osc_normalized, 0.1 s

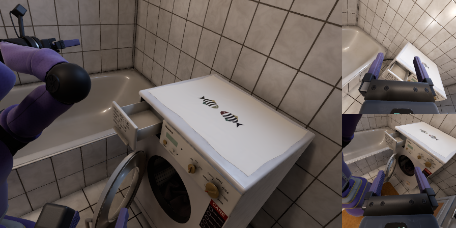R 387 -23 955, -5 95 -29, 96 13 26, 68. L 110 422 1032, 40 91 -7, 84 -34 41, 68. Camera 467 -182 1291, -1 81 -58, 98 13 16

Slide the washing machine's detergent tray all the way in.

[-0.002, 0.000, -0.001, 0.001, 0.000, 0.002, -1.00, -0.004, -0.003, 0.000, -0.004, -0.005, 0.008, 0.18]
